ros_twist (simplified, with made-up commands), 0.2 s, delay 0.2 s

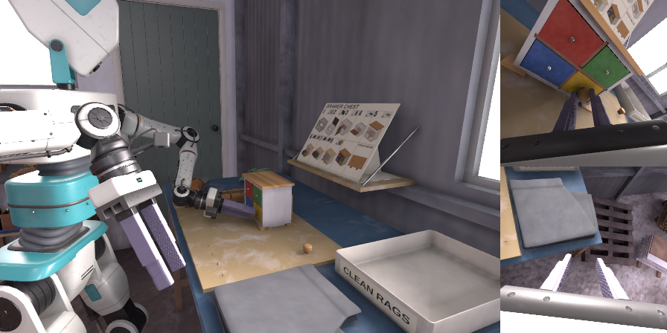R 451 -363 183, 45 -14 -88, 0 -99 15, 55. L 555 205 52, 96 4 -27, 24 -57 78, 25. Base. Camera 601 -769 448, -5 97 -22, 100 5 0

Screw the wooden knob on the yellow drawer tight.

right_twist: {linear: {x: 0.000, y: 0.000, z: 0.000}, angular: {x: 0.00, y: 0.00, z: 0.00}}
right_gripper: {position: 0.054}
left_twist: {linear: {x: 0.007, y: -0.003, z: -0.002}, angular: {x: 1.40, y: 0.59, z: 0.02}}
left_gripper: {position: 0.020}
cmd_vel: {linear: {x: 0.000, y: 0.000}, angular: {z: 0.00}}
